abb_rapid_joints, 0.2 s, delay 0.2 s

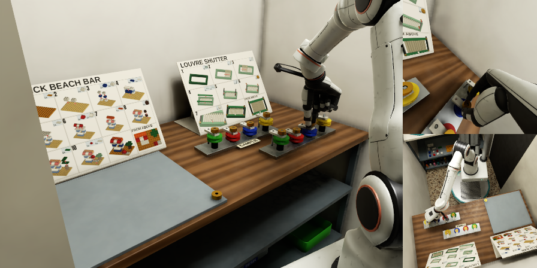R joints 27 22 98 -52 44 58, 614 -369 899, 0 -1 -100, 37 -93 1, 9, tips 21 45 177, 23 88 178, 9 63 99, -14 59 88, -31 58 80. Torso joints 427. Base. Camera -155 471 1330, 81 -41 -41, -45 -89 -1
MoveAbsJ [27.4,22.1,97.7,-52.2,43.7,57.8], vmax, fine, tool0;
g_MoveTo 9.2;
Set_thumb [21.5,45.2,177.2];
Set_index [22.7,88.3,178.4];
Set_middle [9.3,63.2,98.6];
Set_ring [-14.1,58.7,88.3];
Set_little [-30.5,57.7,79.8];
Set_torso [427.4];
Set_base [0.0,0.0,0.0];

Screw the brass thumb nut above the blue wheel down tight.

MoveAbsJ [27.4,22.2,97.7,-52.1,43.7,57.8], vmax, fine, tool0;
g_MoveTo 14.1;
Set_thumb [12.8,42.9,176.7];
Set_index [31.2,91.1,177.9];
Set_middle [9.2,63.1,98.2];
Set_ring [-14.2,58.7,87.8];
Set_little [-30.1,57.7,79.9];
Set_base [-0.1,-0.1,0.0];
